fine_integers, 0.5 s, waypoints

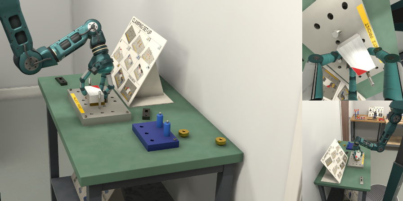R 347 208 69, -13 0 -99, -90 41 11, 65, tips 0 -37 151, 44 25 153, -30 18 151. Base. Camera 1053 -1467 787, -26 89 -38, 95 30 3
34713,20838,6875,16462,-25476,-1036,6532,0,-3720,15120,4386,2532,15279,-3034,1752,15147,0,0,0

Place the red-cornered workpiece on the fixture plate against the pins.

35269,21758,6862,16561,-25424,-1022,7160,0,-4538,15266,4094,2358,15259,-3814,2192,15252,-8,0,-2
